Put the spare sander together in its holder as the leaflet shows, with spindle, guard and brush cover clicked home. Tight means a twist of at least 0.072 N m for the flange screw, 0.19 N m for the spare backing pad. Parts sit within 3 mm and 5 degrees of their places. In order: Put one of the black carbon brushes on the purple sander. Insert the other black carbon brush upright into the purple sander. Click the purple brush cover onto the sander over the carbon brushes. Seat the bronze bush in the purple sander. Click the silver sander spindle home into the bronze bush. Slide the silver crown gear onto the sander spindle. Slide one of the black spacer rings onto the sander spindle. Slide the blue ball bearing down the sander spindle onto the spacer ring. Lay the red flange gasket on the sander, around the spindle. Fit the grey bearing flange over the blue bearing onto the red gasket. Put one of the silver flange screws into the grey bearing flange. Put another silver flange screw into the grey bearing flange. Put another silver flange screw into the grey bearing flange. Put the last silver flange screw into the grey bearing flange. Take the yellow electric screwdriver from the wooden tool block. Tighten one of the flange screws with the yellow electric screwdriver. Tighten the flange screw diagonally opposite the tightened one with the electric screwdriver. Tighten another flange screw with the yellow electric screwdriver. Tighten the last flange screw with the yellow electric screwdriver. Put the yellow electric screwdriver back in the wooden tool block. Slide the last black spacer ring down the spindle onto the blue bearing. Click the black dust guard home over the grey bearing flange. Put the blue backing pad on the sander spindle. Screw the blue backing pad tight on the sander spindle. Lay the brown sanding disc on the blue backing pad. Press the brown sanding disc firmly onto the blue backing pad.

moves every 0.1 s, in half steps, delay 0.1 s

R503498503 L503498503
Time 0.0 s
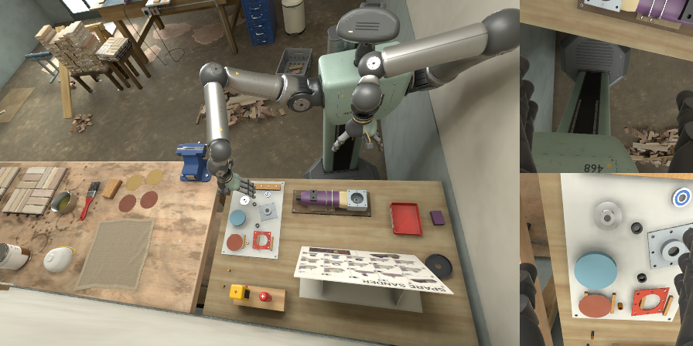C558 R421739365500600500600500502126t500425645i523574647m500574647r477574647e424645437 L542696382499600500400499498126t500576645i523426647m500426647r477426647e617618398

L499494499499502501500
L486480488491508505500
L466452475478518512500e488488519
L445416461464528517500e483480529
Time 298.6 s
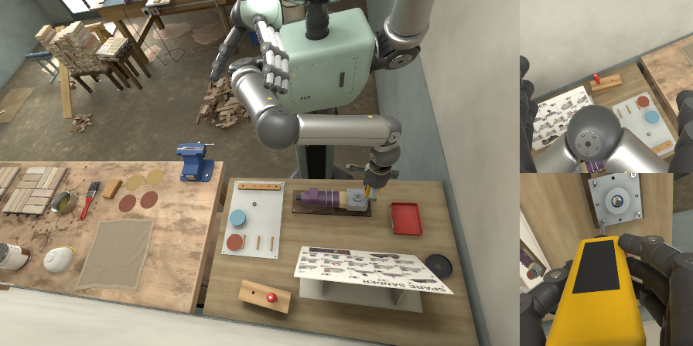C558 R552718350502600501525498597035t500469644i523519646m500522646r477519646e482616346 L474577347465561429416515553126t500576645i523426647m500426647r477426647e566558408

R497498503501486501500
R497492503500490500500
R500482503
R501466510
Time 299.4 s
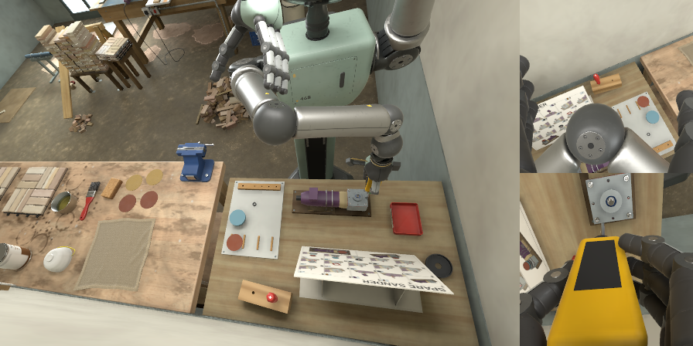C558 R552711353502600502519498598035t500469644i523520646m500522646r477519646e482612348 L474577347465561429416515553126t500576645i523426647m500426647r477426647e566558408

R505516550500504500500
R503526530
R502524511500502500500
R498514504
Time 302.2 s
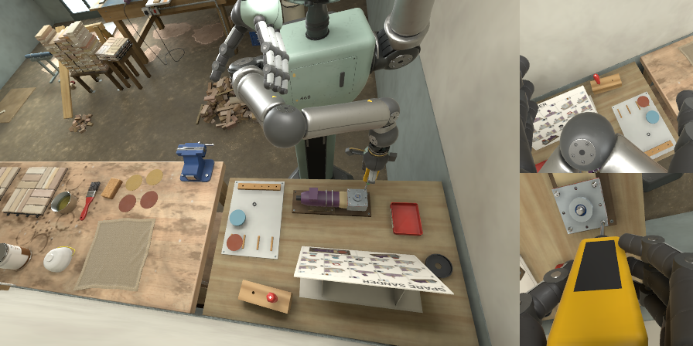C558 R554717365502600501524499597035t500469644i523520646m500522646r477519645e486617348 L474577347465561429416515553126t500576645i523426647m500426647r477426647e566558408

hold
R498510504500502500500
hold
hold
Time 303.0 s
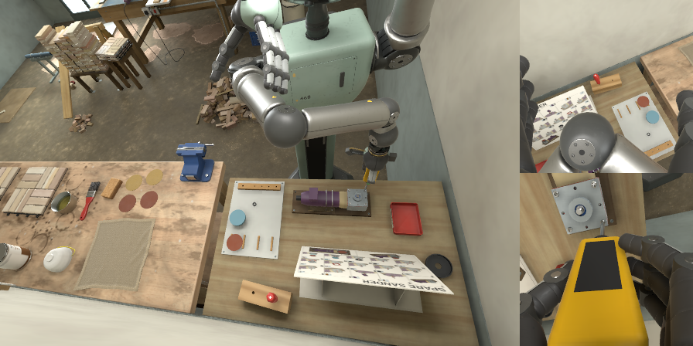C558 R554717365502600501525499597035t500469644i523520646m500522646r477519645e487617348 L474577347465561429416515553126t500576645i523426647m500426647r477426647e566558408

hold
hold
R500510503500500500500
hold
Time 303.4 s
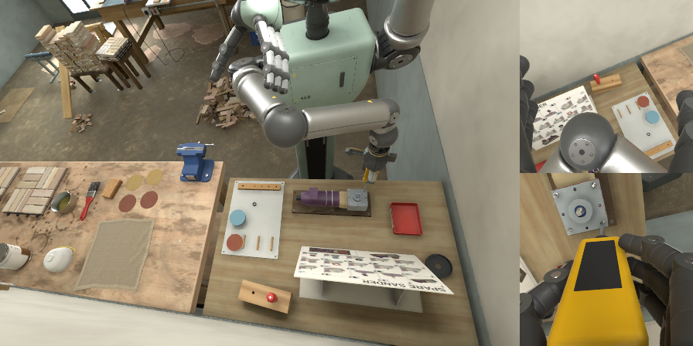C558 R554718365501600501526499597035t500469644i523520646m500522646r477519645e487617348 L474577347465561429416515553126t500576645i523426647m500426647r477426647e566558408

hold
hold
R497510503500502500500
hold
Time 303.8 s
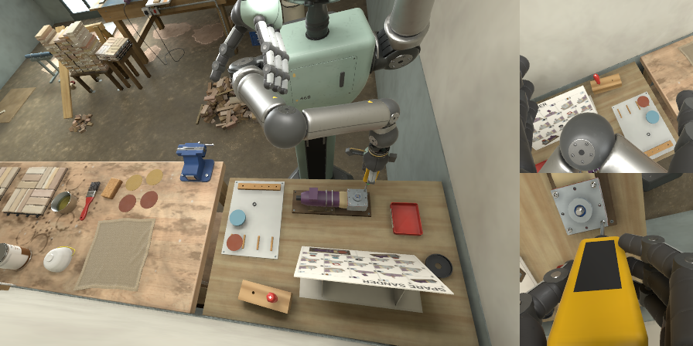C558 R554718365502600501526499597035t500469644i523519646m500522646r477519645e487617348 L474577347465561429416515553126t500576645i523426647m500426647r477426647e566558408

hold
hold
hold
hold
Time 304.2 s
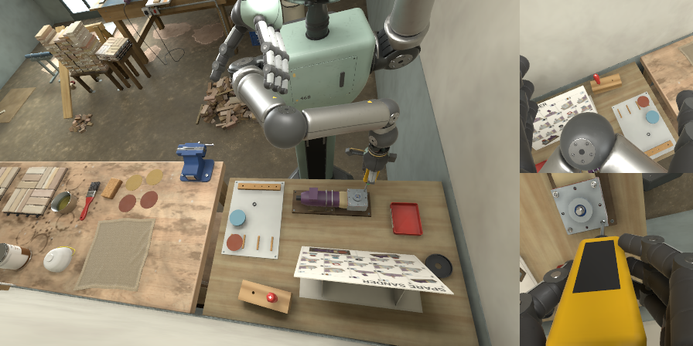C558 R554718365502600501526499597035t500469644i523519646m500522646r477519645e487617347 L474577347465561429416515553126t500576645i523426647m500426647r477426647e566558408

R498510504
R498510504501506501500
hold
hold
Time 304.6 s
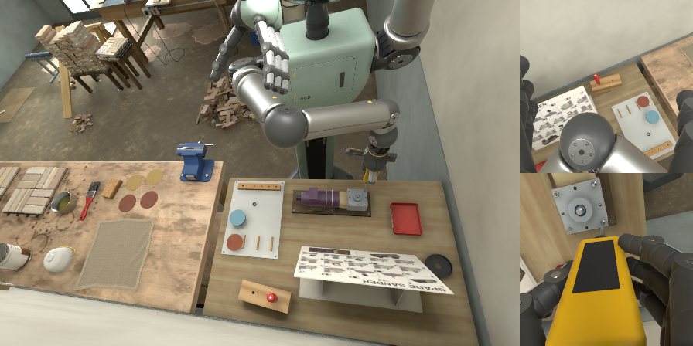C558 R554718365502600501525499597035t500469644i523519646m500522646r477519645e487617348 L474577347465561429416515553126t500576645i523426647m500426647r477426647e566558408

hold
hold
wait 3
R497504503500494500500
R497498503500486500500
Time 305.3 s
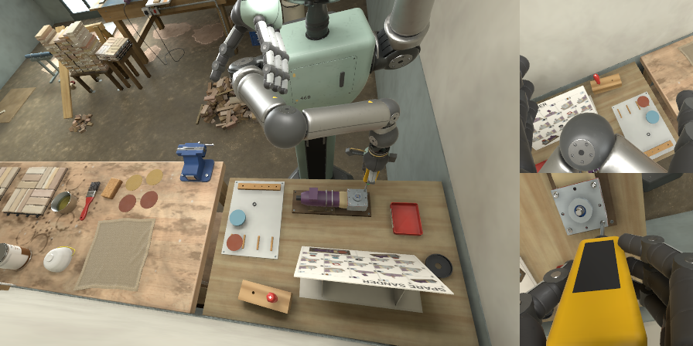C558 R554718365501600501526499597035t500469644i523519646m500522646r477519645e487617348 L474577347465561429416515553126t500576645i523426647m500426647r477426647e566558408

R497492503500490500500
R497480503
R492458497
R478446488500502500500
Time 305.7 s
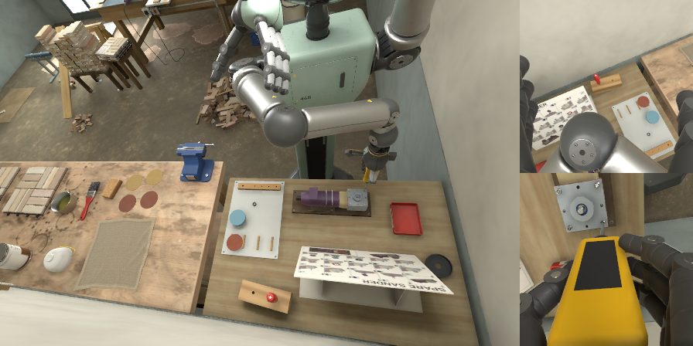C558 R553716365501600501518499598035t500469644i523520646m500522646r477519645e486616348 L474577347465561429416514553126t500576645i523426647m500426647r477426647e566558408

R449450466500504500500
R426466446500506500500
R430500451
R448532464503502500500
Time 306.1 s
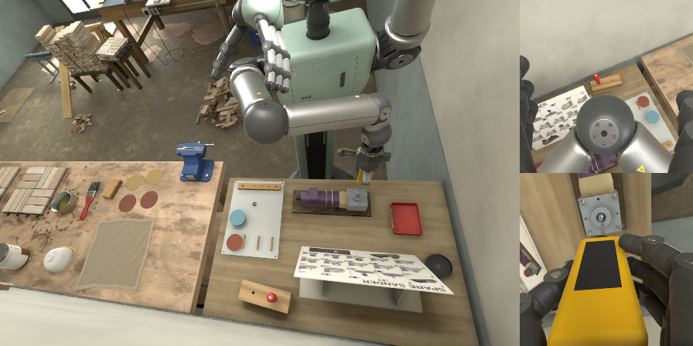C558 R544707358502600501521499598035t500469644i523520646m500522646r477519645e473610346 L474577348465561429416514553126t500576645i523426647m500426647r477426647e566558408

R472540482501502501500
R490532495
R501516504
hold
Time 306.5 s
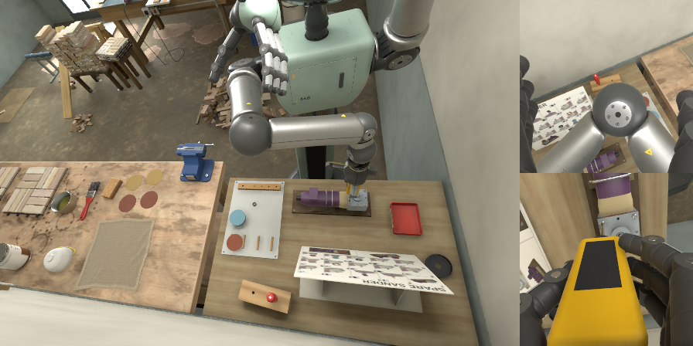C558 R536714352501600502522498598035t500469644i523520646m500522646r477519645e467615343 L473577347465561429416515553126t500576645i523426647m500426647r477426647e565558408

hold
hold
hold
hold
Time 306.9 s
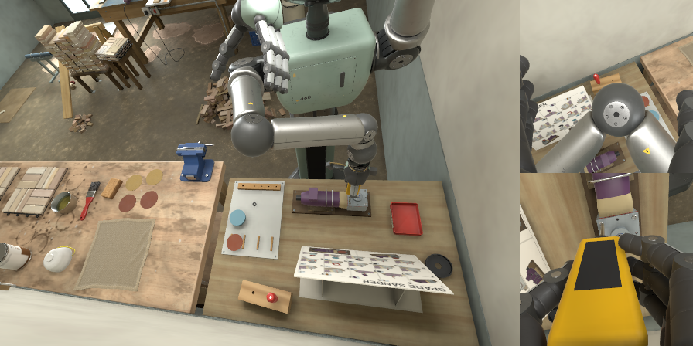C558 R536715353501600502522498598035t500469644i523520646m500522646r477519645e468615343 L474577348465561429416515553126t500576645i523426647m500426647r477426647e566558408

R504496499499500499500
R506494497
hold
R500496500
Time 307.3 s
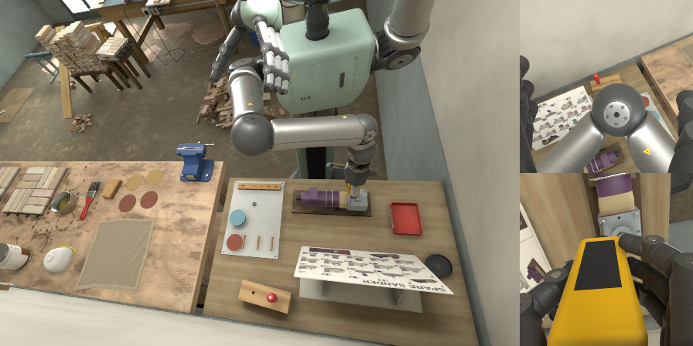C558 R537715352502600501522498598035t500469644i523520646m500522646r477519645e468615343 L474577347465561429416515553126t500576645i523426647m500426647r477426647e566558408

hold
hold
R500500503
R501506504
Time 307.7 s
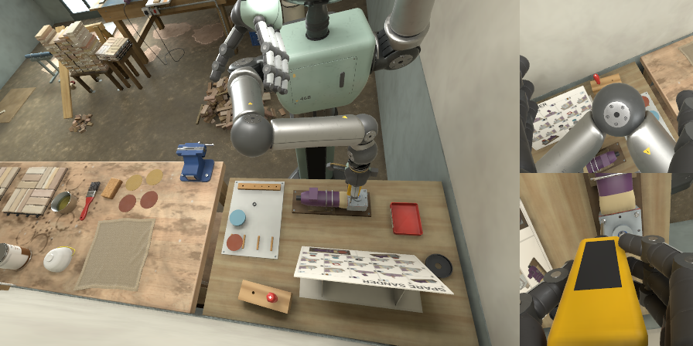C558 R537715351502600501522498598035t500469644i523520646m500522646r477519645e468615343 L474577347465561429416515553126t500576645i523426647m500426647r477426647e566558408

R501510504501500501500
R500512503
R500512503
R500512503
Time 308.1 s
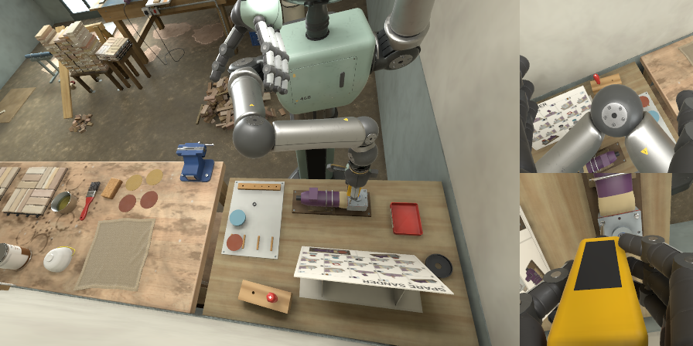C558 R537717351501600502522498597035t500469644i523520646m500522646r477519645e468616343 L474577347465561429416515553126t500576645i523426647m500426647r477426647e566558408

R498512504499502501500
hold
hold
hold
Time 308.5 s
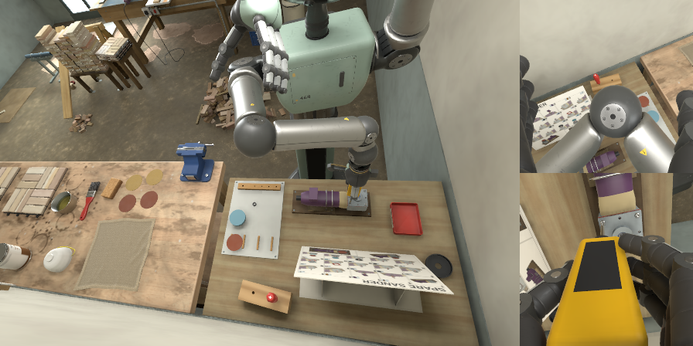C558 R537717352501600501523499597035t500469644i523520646m500522646r477519645e469617343 L474577348465561429417515553126t500576645i523426647m500426647r477426647e566558408

hold
R497510503
hold
R497510503500502500500
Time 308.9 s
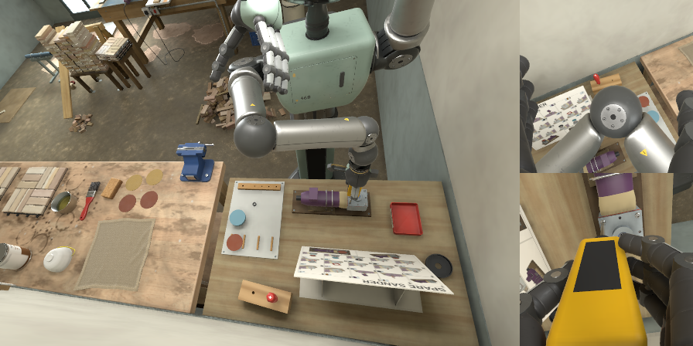C558 R537717352501600501523499597035t500469644i523519646m500522646r477519645e469617343 L474577347465561429416515553126t500576645i523426647m500426647r477426647e566558408

hold
hold
hold
R498510504
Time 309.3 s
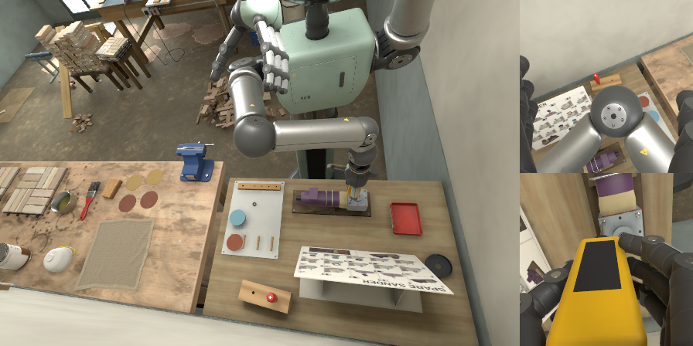C558 R537717352501600501524499597035t500469644i523519646m500522646r477519645e469617343 L474577347465561429416515553126t500576645i523426647m500426647r477426647e566558408

hold
R497510503501502501500
hold
hold
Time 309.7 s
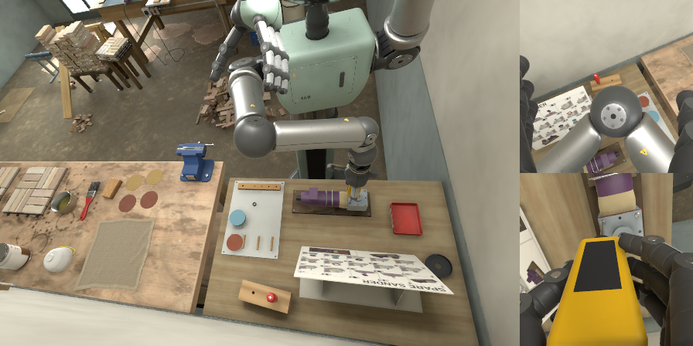C558 R537717352501600501524498597035t500469644i523519646m500522646r477519645e469617343 L474577347465561429416515553126t500576645i523426647m500426647r477426647e566558408

R498512504
hold
R498510504
hold
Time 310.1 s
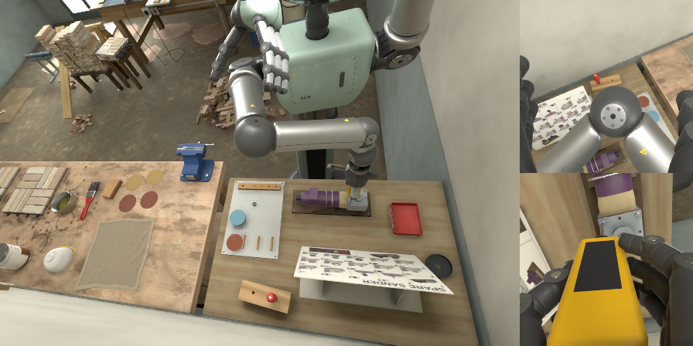C558 R537718352501600501525498597035t500469644i523519646m500522646r477519645e469617343 L474577347465561429416515553126t500576645i523426647m500426647r477426647e566558408

R499510501500502500500
hold
R497510503
hold
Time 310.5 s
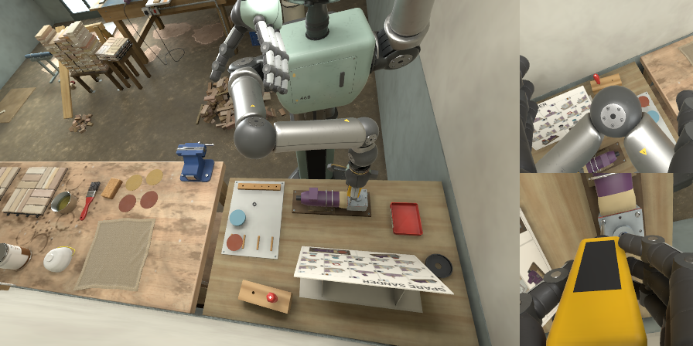C558 R537718351501600501525498597035t500469644i523519646m500522646r477519645e469617343 L474577347465561429416515553126t500576645i523426647m500426647r477426647e566558408

hold
R498510504
hold
R498512504501502501500
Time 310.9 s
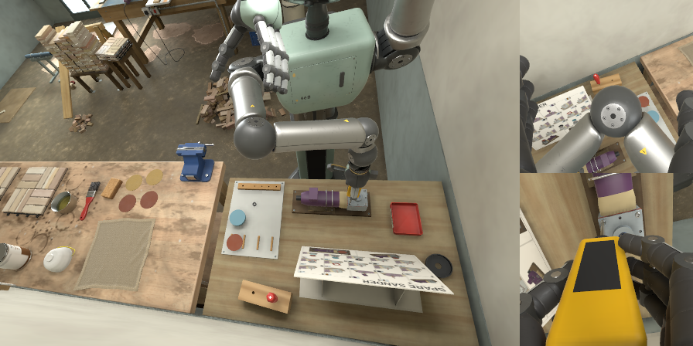C558 R537718352501600501526498597035t500469644i523519646m500522646r477519645e469617343 L474577347465561429416515553126t500576645i523426647m500426647r477426647e566558408

hold
R498510504500504500500
R501498501500500500500
hold
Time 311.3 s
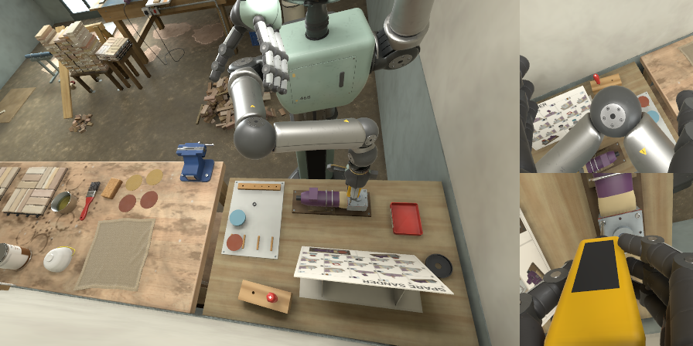C558 R537718351501600502525498597035t500469644i523519646m500522646r477519645e469617342 L474577347465561429416515553126t500576645i523426647m500426647r477426647e566558408

hold
hold
hold
R500496503500496500500
R500494503500488500500
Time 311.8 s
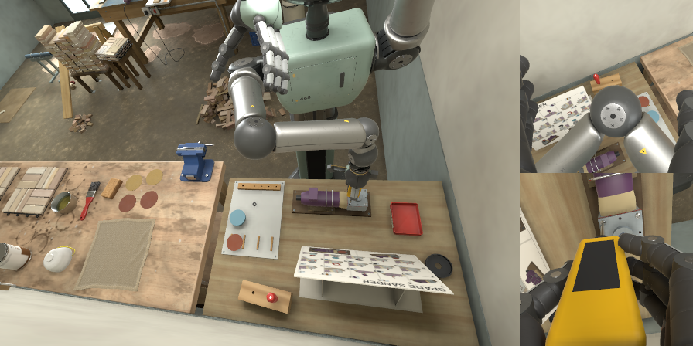C558 R537718351501600502523498597035t500469644i523519646m500522646r477519645e469617343 L474577347465561429416515553126t500576645i523426647m500426647r477426647e566558408

R500488503
R499480501
R489476494
R474474483
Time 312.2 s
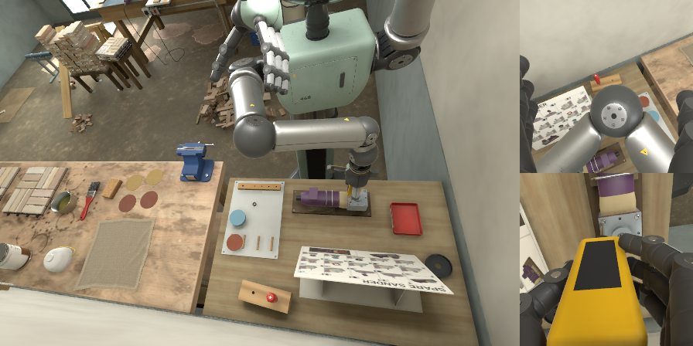C558 R537716351501600502518498598035t500469644i523520646m500522646r477519645e468616343 L474577347465561429416514553126t500576645i523426647m500426647r477426647e566558408

R448480461
R424488442
R408492430500502500500
R401494426e413492507
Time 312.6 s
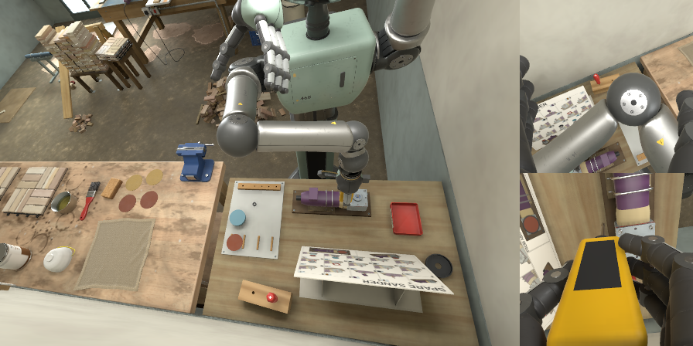C558 R527712343501600502518498598035t500469644i523520646m500522646r477519645e457613343 L474577347465561429416514553126t500576645i523426647m500426647r477426647e566558408

R402494427499502501500e420492511
R404494428499504501500e426496514
R406498429e434500515
R405498427499502501500e440502515
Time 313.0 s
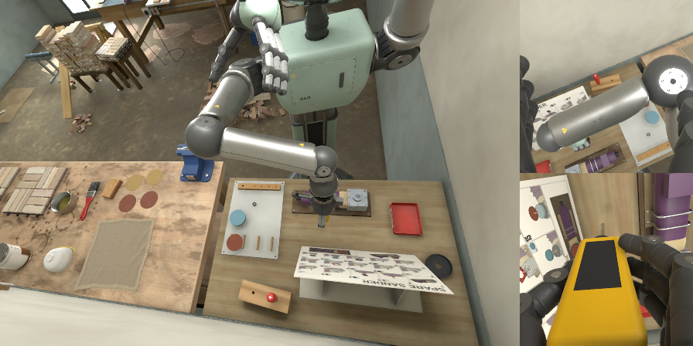C558 R508712328501600502520498598035t500469644i523520646m500522646r477519645e438612345 L473577347465561429417515553126t500576645i523426647m500426647r477426647e566558408

R402498424499504501500e447504514
R404498426e456504514
R405498427500504500500e466502513
R406498429
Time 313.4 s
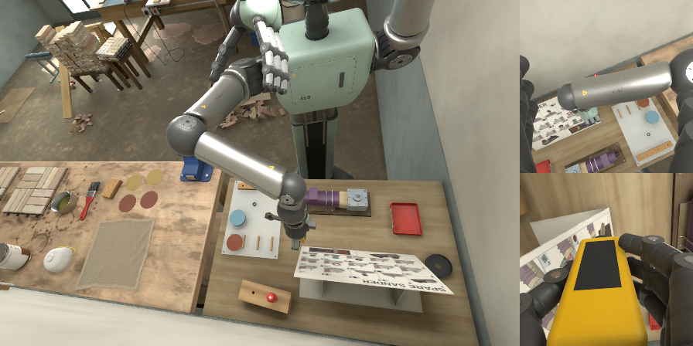C558 R486712311501600502522498597035t500469644i523520646m500522646r477519645e426613348 L474577347465561429417515553126t500576645i523426647m500426647r477426647e566558408

R408498427499504501500
R406500429
R404500426
R408502427497502500500
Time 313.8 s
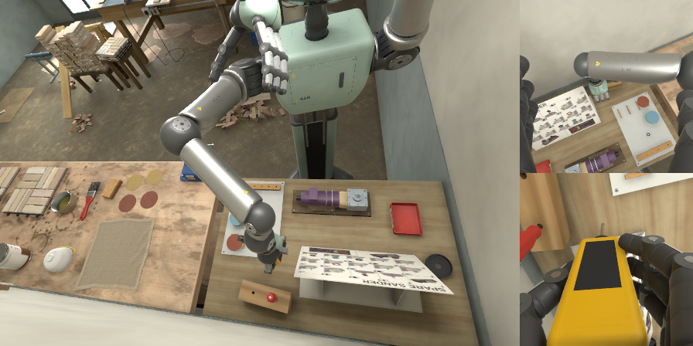C558 R463713292501600502525498597035t500469644i523520646m500522646r477519645e422615349 L473577347465561429417515553126t500576645i523426647m500426647r477426647e566558408

R413500430
R419502439499502501500
R439502455499502501500
R463502472
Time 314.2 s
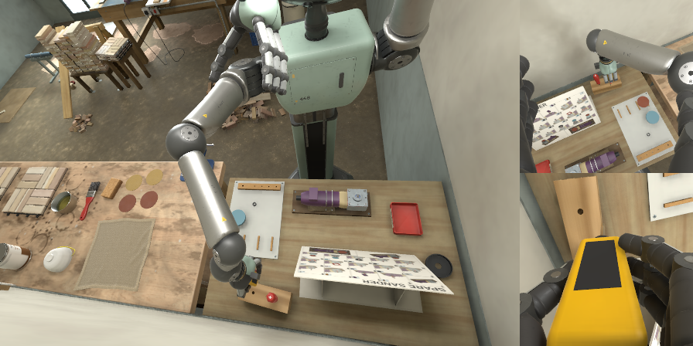C558 R443714277502600502526498597035t500469644i523520646m500522646r477519645e425620347 L473577347465561429416515553126t500576645i523426647m500426647r477426647e566558408

R483500488
hold
R503496503
hold
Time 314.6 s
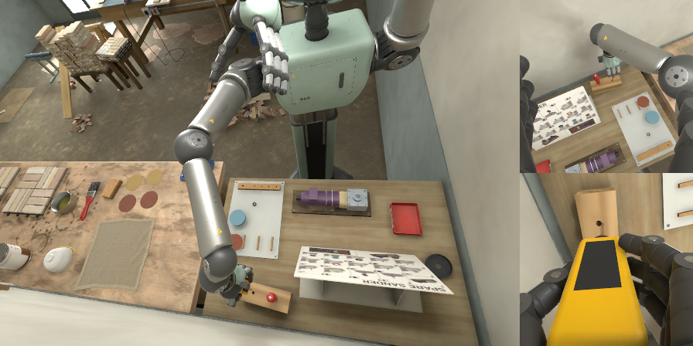C558 R437715272502600501526498596035t500469644i523520646m500522646r477519645e428622345 L474577347465561429416515553126t500576645i523426647m500426647r477426647e566558408

R501496504499500501500
hold
hold
hold
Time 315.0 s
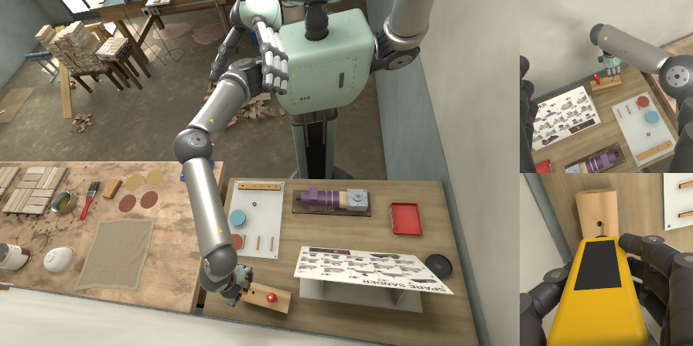C558 R437715272501600500526499596035t500469644i523520646m500522646r477519645e428622345 L473577347465561429416515553126t500576645i523426647m500426647r477426647e566558408

hold
R504494504
hold
hold
R503496506
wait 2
R503498494503500500500
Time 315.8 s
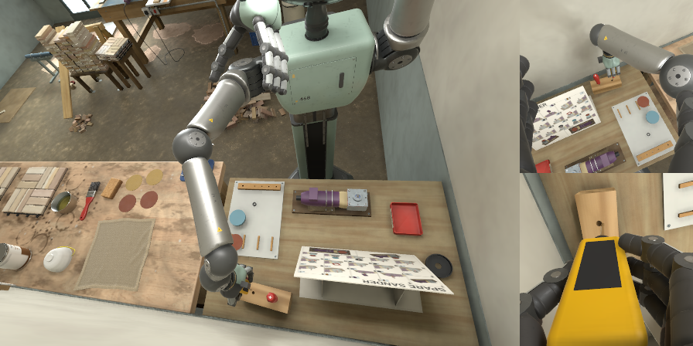C558 R437715272501600500527499596035t500469644i523520646m500522646r477519645e427622345 L473577347465561429416515553126t500576645i523426647m500426647r477426647e566558408

R505502487
R507500490
R504496499
hold
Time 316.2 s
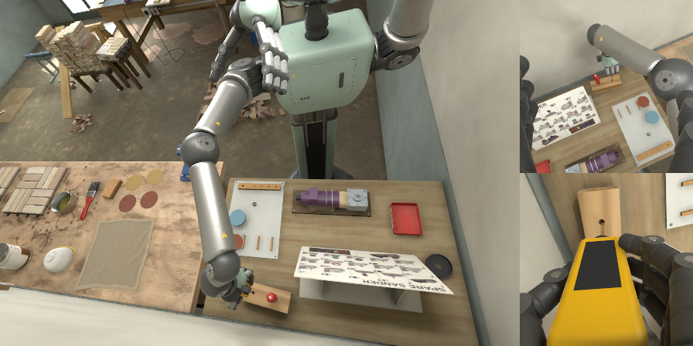C558 R438716270501600502526498596035t500469644i523520646m500522646r477519645e432624343 L474577347465561429416515553126t500576645i523426647m500426647r477426647e566558408

hold
hold
hold
R503504503
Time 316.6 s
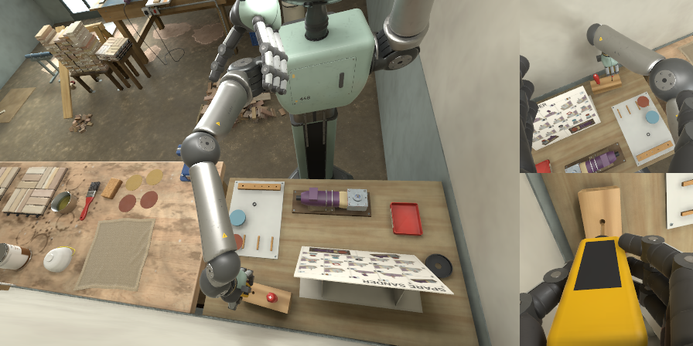C558 R438716270501600502526498596035t500469644i523520646m500522646r477519645e432624343 L473577347465561429417515553126t500576645i523426647m500426647r477426647e566558408

R503514503
R503522503
R503528503e502532493
R503536506e499540493
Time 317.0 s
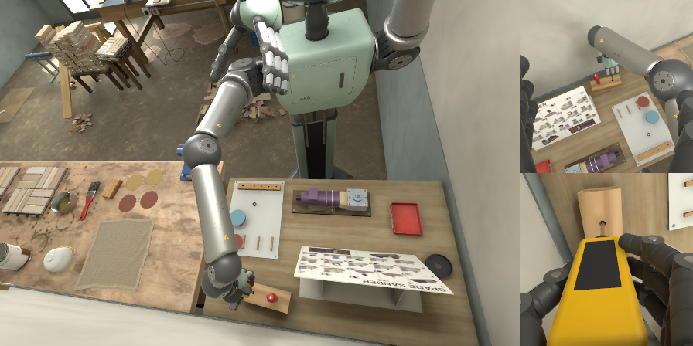C558 R438719270501600502527498596035t500469644i523520646m500522646r477519645e432626343 L474577347465561429416515553126t500576645i523426647m500426647r477426647e566558408

R500542506e503542492
R503544503
R504542504499500501500
R503532506
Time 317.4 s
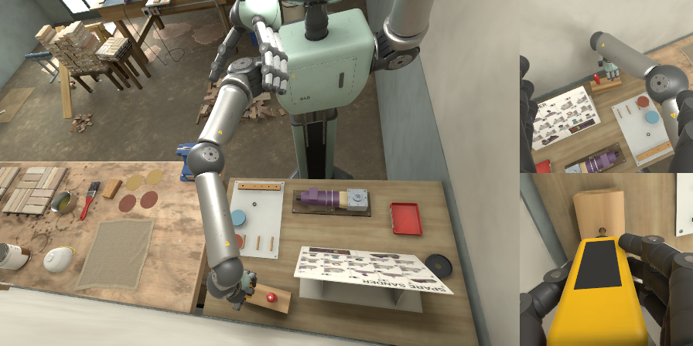C558 R438729270501600502527498596035t500469644i523520646m500522646r477519645e433634341 L473577347465561429416515553126t500576645i523426647m500426647r477426647e566558408

R501518504e509526497
Re510524496
R501498504
hold
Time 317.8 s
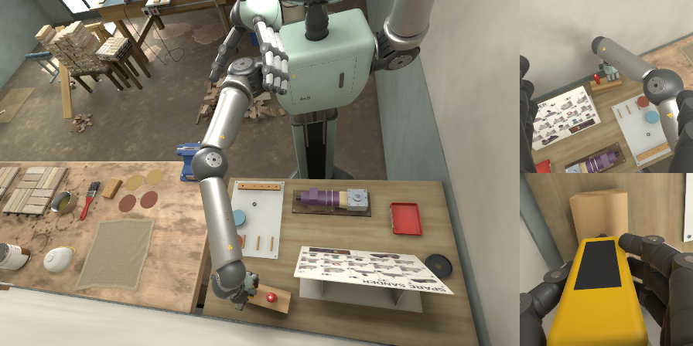C558 R438735270501600501527498596035t500469644i523520646m500522646r477519645e433639341 L474577347465561429416515553126t500576645i523426647m500426647r477426647e566558408

Ri500484494m500479492r500480492
R504496504t500527491i500488496m500484494r500485494
Rt500509498i500496499m500494499r500495499
Rt500499500i500501500m500501500r500501500
R501496504
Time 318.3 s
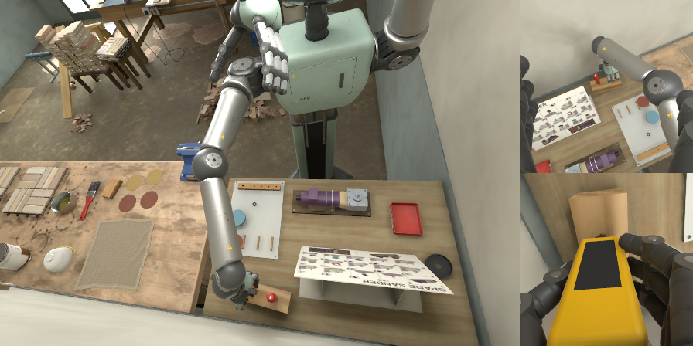C558 R438735270501600501527498596036t500469644i523520646m500523646r477520645e433639341 L473577347465561429416515553126t500576645i523426647m500426647r477426647e566558408

Ri500501500m500501500
Rt500500499i500501500r500501500
Rt500498500i500503500m500503500r500503500
Rt500493500i500509500m500509500r500510500
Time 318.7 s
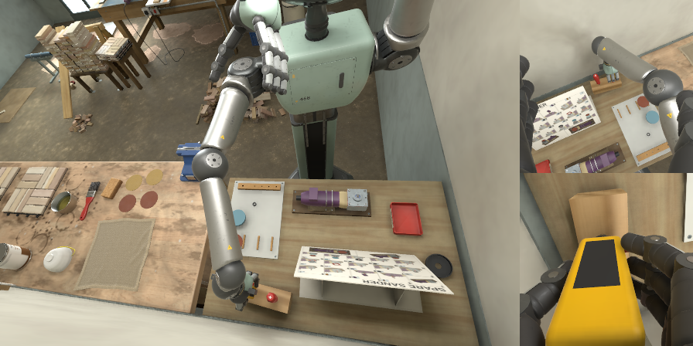C558 R438735270501600501527499596041t500466644i523522647m500524647r477522646e433639341 L473577347465561429416515553126t500576645i523426647m500426647r477426647e566558408

Rt500489500i500518499m500513499r500518500
Rt500492501i500514500m500510500r500514501
Rt500496501i500508500r500508501
Rt500501500
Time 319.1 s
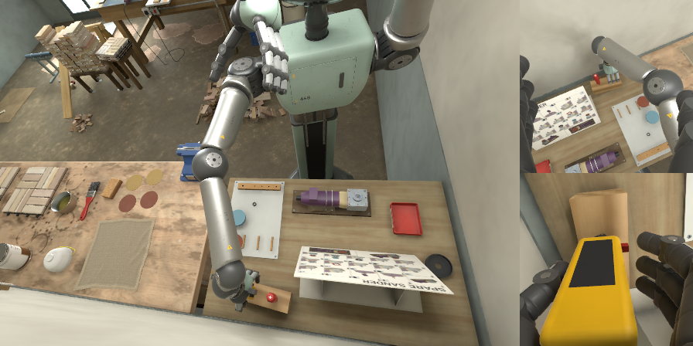C558 R438735270501600501527499596059t500459644i523535646m500535646r477535646e433639341 L473577347465561429416515553126t500576645i523426647m500426647r477426647e566558408

R501494504t500502500
R501476504t500503500
R501456504t500503500
R503436506
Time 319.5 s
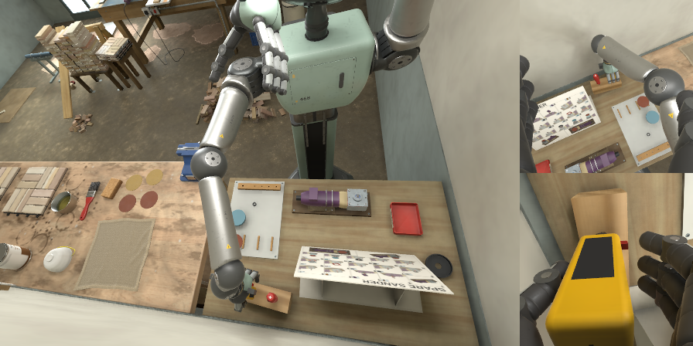C558 R438732270501600501527499596060t500459645i523537647m500536647r477537647e432638341 L473577347465561429416515553126t500576645i523426647m500426647r477426647e566559408

R503424506
R503418506
R503422506
R501434504
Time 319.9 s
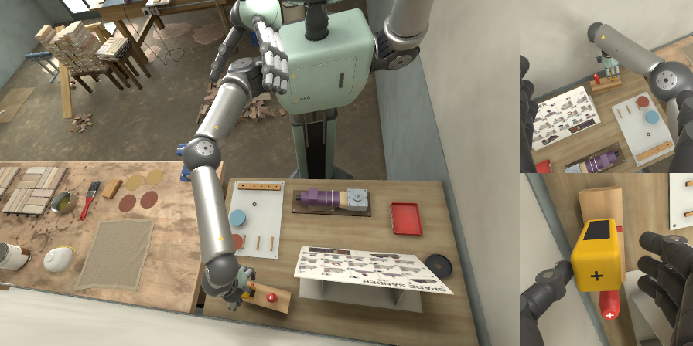C558 R438718270501600501527499596058t500461645i523537647m500537647r477537647e431629342 L473577347465561429417515553126t500576645i523426647m500426647r477426647e566558408

R503448503
R504472504
hold
hold
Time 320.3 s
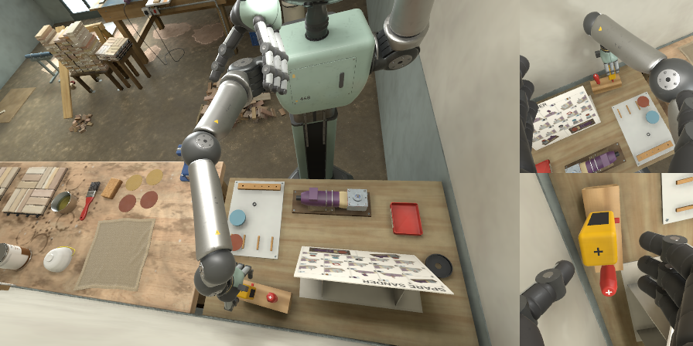C558 R438707270501600501526499596058t500461645i523537647m500537647r477537647e433624343 L474577347465561429416515553126t500576645i523426647m500426647r477426647e566559408

R501498504
hold
Rt500495502i500509501m500506501r500509501
Rt500483504i500528501m500518503r500525501
Rt500474502i500553490m500530501r500549493
Rt500470500i500549487m500531499r500547489
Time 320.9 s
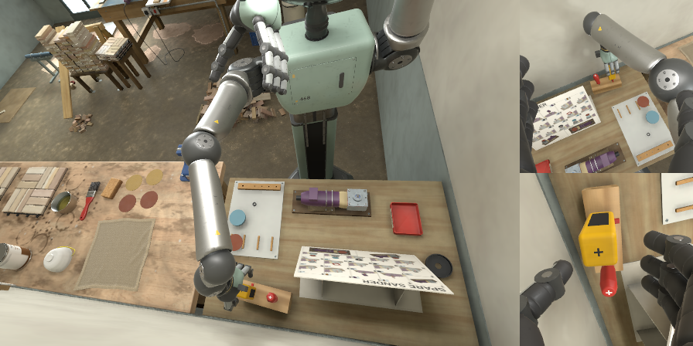C558 R438707270501600501527499596062t500459646i523541647m500539647r477541648e433624343 L473577347465561429416515553126t500576645i523426647m500426647r477426647e566558408

Rt500479498i500534486m500522497r500536486
Rt500486497i500520488r500518489
Rt500492497i500511491r500512491
Ri500507494r500509493
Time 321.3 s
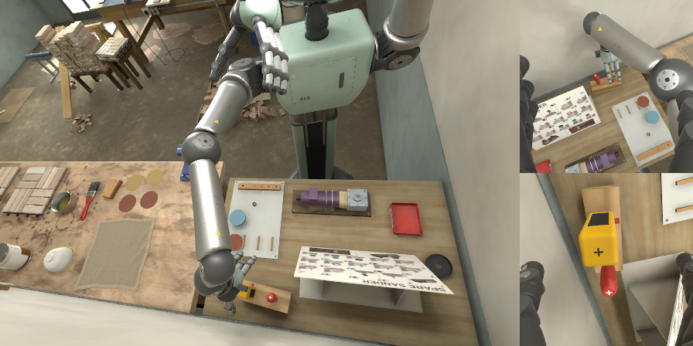C558 R438707270501600501527499596125t500430647i523596635m500573647r477594636e433624343 L473577347465561429416515553126t500576645i523426647m500426647r477426647e566558408

R500498508t500499499m500499500
R490498528500504500500t500504499m500495500
R481500553500510500500t500508500m500492500
R472510581500518500500t500510500m500490500e393486550
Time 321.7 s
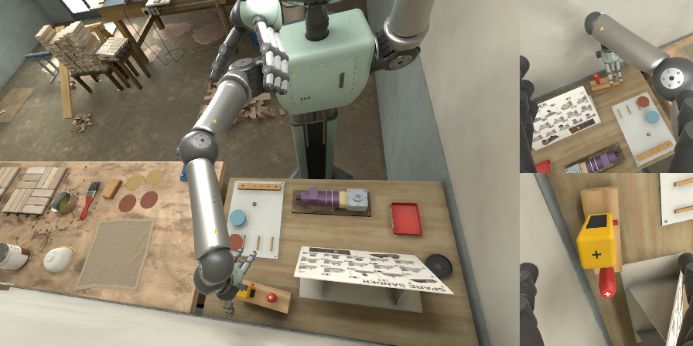C558 R437707272501600501528498596126t500427645i523602629m500572647r477603629e429623344 L474577347465561429416515553126t500576645i523426647m500426647r477426647e566558408

R468518601500524500500t500511500m500489500e389484562
R470526612501528499500t500509500m500489500e396498567
R479532618501532499500t500507499m500489499e404512570
R487536616501536499500t500506499m500489499e418522568
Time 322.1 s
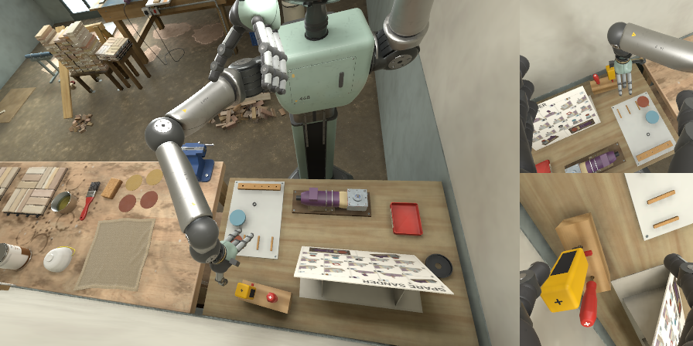C558 R430711292501600501544499590103t500439646i523602629m500559647r477603629e404620358 L473577348465561429417515553126t500576645i523426647m500426647r477426647e566558408

R491538614501538499500t500506500m500489500
R496540613504540499500t500506500m500489497
R498544616504542499500t500508500m500489492
R503546612501542499500t500509500m500488488
